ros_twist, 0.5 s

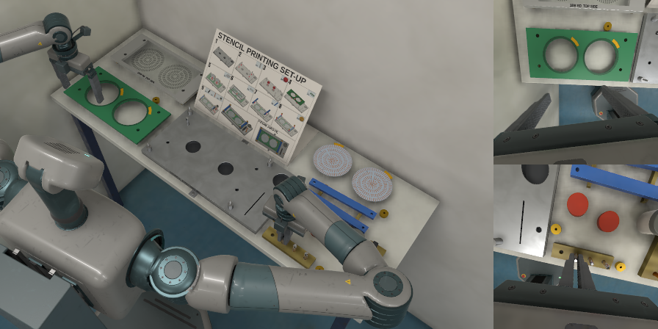R 398 -357 46, 0 0 -100, -10 -100 0, 9. L 521 438 159, 0 0 -100, 0 -100 0, 128. Base. Camera -203 -545 1339, 50 26 -83, 46 -89 0

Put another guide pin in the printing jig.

right_twist: {linear: {x: 0.021, y: 0.070, z: 0.119}, angular: {x: 0.00, y: 0.00, z: 0.01}}
right_gripper: {position: 0.000}
left_twist: {linear: {x: 0.000, y: -0.001, z: 0.000}, angular: {x: 0.00, y: 0.00, z: 0.00}}
left_gripper: {position: 0.128}
cmd_vel: {linear: {x: 0.000, y: 0.000}, angular: {z: 0.000}}
